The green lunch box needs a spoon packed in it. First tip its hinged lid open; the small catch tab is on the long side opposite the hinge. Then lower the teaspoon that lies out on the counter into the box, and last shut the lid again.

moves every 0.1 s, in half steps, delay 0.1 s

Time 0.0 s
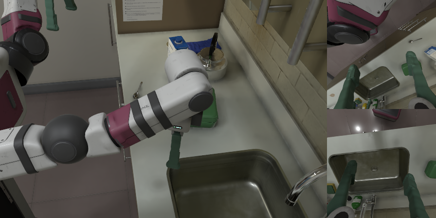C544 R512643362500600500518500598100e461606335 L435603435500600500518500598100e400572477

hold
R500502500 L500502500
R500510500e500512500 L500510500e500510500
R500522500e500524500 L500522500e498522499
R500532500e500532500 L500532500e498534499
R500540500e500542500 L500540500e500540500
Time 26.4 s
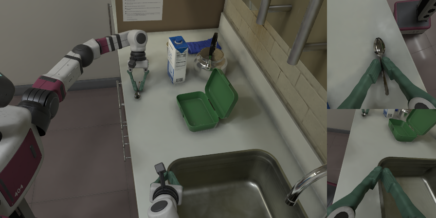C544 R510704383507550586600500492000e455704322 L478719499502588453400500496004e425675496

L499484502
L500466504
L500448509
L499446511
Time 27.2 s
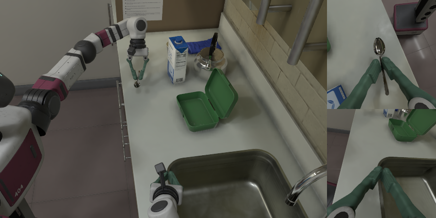C544 R510704383507550586600500492000e455704322 L478706502502588453400500496004e428669495

hold
hold
L520498477502494497500
L541496452503486495500
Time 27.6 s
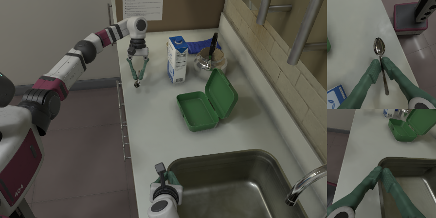C544 R510704383507550586600500492000e455704322 L479706501503588453400500495004e429669495

L556492433502480492500
L566490422501476489500
L572490423501474489500
L579492427502472488500
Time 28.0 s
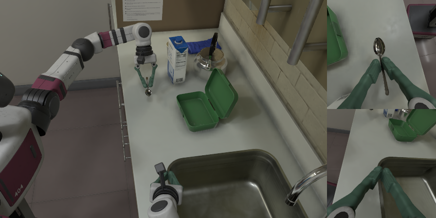C544 R510704383507550586600500492000e455704322 L491704486514590458402506480004e427667496

L586492436502472488500
L591490443502470488500
L598490451503468486500
L602488461504468484500
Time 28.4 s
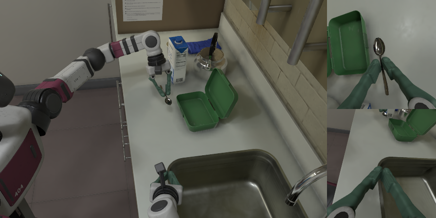C544 R510704383507550586600500492000e455704322 L513702472532588466411516457004e441678490

L605488471506468485500
L605492480505468487500
L592514478503476490500
L576540474502486492500
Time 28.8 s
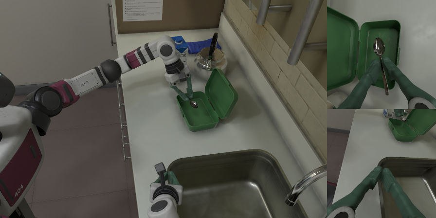C544 R510704383507550586600500492000e455704322 L532701467544586476423523441004e453681482

L547556481
L521562491
L506554497
L503540499
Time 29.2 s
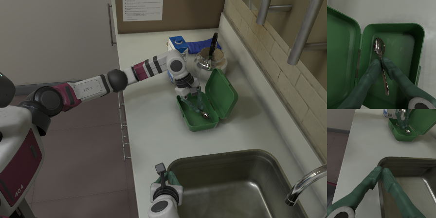C544 R510704383507550586600500492000e455704322 L541714464547585478426526438004e459687475

L501520498
hold
L498500499
hold
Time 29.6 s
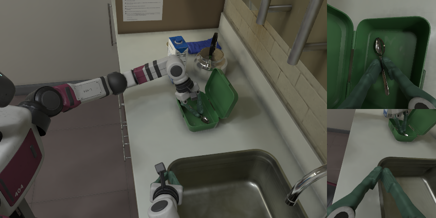C544 R510704383507550586600500492000e455704322 L541717464548585478426526438004e459690475

L500498500500500500534
L500496500
L500496500
L498494499
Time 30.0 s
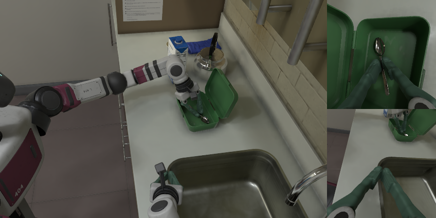C544 R510704383507550586600500492000e455704322 L541717464548585478426526438004e459690475

L498494499
L499494502
L499488502
L498468503505500498500
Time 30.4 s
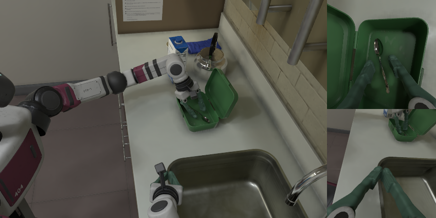C544 R510704383507550586600500492000e455704322 L541715464548585478426526438040e459689475

L500448504511502497500
L510440508519504495500
L517442510528508490500
L522444510531508490500
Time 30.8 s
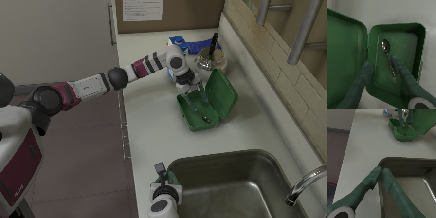C544 R510704383507550586600500492000e455704322 L542705466550585487425535443040e461684475

L524444511534508489500
L524444511534508489500
L524442511532508488500
L524442511532508488500
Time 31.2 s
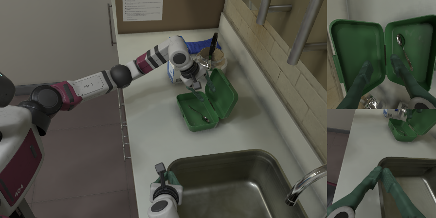C544 R510704383507550586600500492000e455704322 L548693468557582504426553460040e465679471

L522444510531508490500
L518454508525506491500
L512466507520504493500
L507482504
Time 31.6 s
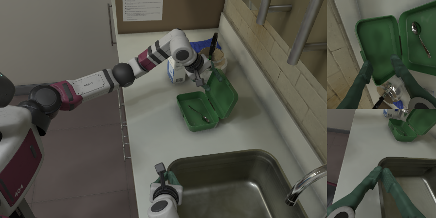C544 R510704383507550586600500492000e455704322 L552682470563576518428565476040e468674468

L502494501
hold
hold
L526500507
L550504514
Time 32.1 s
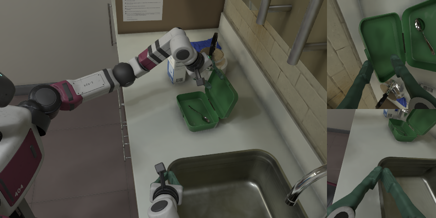C544 R510704383507550586600500492000e455704322 L553680471564574519429567478040e468673467

L555518512
L546528512
L526530507
L503524502
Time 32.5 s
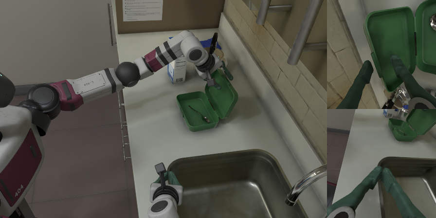C544 R510704383507550586600500492000e455704322 L563684474563575519428566478040e473667460

L488512498499500502500
L476500494500500504500
L469492490500500504500
L465490489499500506500
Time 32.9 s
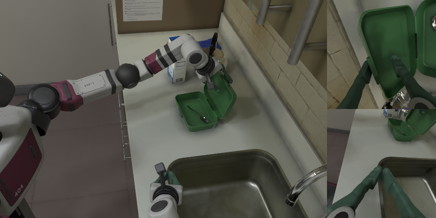C544 R510704383507550586600500492000e455704322 L561686473562576519427565478040e472671462

L460490489499502506500
L455490486496500507500
L451494484495500509500
L449498485498500508500
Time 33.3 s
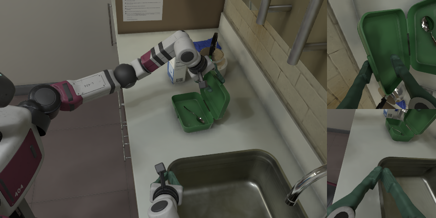C544 R510704383507550586600500492000e455704322 L552684470559579518425561477040e469674467

L447506484
L448514487500500500500
L449524488501500494500
L452530487502500488500
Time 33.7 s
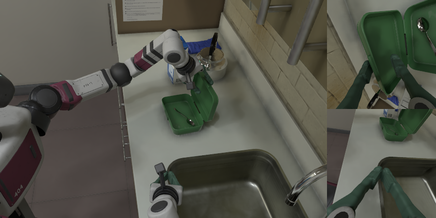C544 R510704383507550586600500492000e455704322 L541685467558579518424561477040e464677472

L457532487503500486500
L465534489502500488500
L481522494
hold
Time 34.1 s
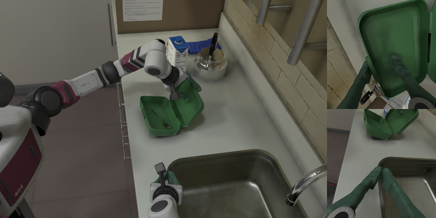C544 R510704383507550586600500492000e455704322 L532691464566572521431569479040e453682482

hold
hold
hold
hold
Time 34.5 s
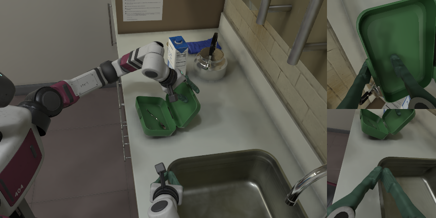C544 R510704383507550586600500492000e455704322 L531692464566572520431569479040e452683482

L503486499502502492460
L506476501504502484500
L503478502506500485500
L502484501503500490500
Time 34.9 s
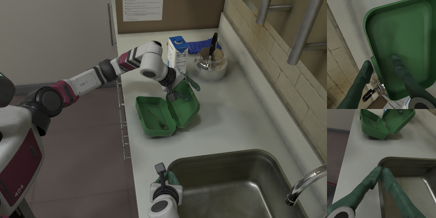C544 R510704383507550586600500492000e455704322 L532689464571567521436574481040e451682483

L502490501
hold
hold
hold
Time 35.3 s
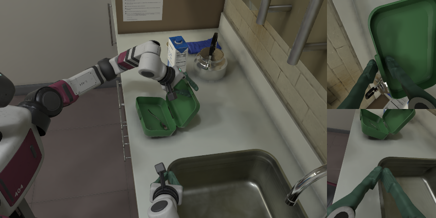C544 R510704383507550586600500492000e455704322 L532688465573565522438576482014e450681484

hold
hold
L504496500503502495500
L512490500504504489500
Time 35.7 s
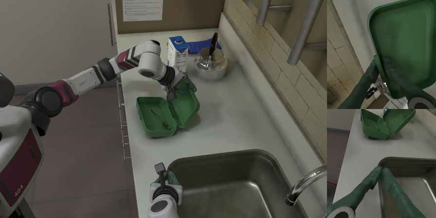C544 R510704383507550586600500492000e455704322 L532687464573564521438577482004e450681484

L518486501505506482500
L522482501506508476500
L524482502507508474500
L524484502507508472500
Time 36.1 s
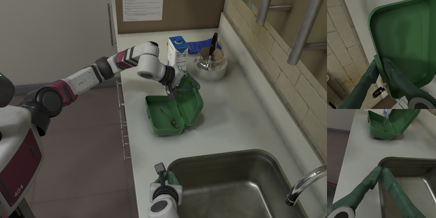C544 R510704383507550586600500492000e455704322 L536684465583553520449585487003e448680486

L528488504507508472500
L528490504506508473500
L528492507506510473500
L528494507504510472500
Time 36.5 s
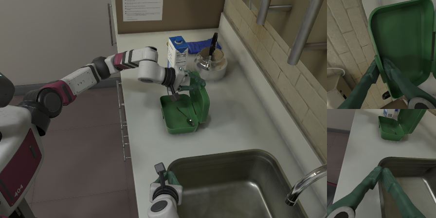C544 R510704383507550586600500492000e455704322 L542681465593533516467594494002e444682488

L527492508504508472500
L525492509504508472500
L523494508504510472500
L522498510504508472500
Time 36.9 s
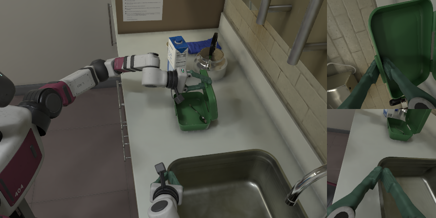C544 R510704383507550586600500492000e455704322 L548679468599513511487599498002e442686488

L524498511501508473500
L522500510500508475500
L516502509502506480500
L510502506501504487500
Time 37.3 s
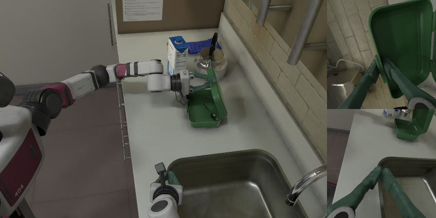C544 R510704383507550586600500492000e455704322 L553680470600493504507600500002e442691487

L505500503499502493500
hold
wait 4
L499496497
hold
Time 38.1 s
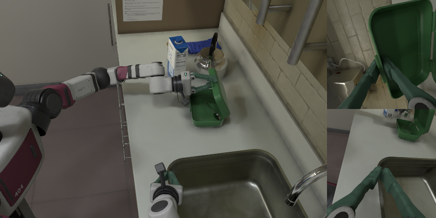C544 R510704383507550586600500492000e455704322 L555680471599489503511599500002e442694486

hold
hold
L500508500499500502534
L502514501500500504500
L499506502501500507500
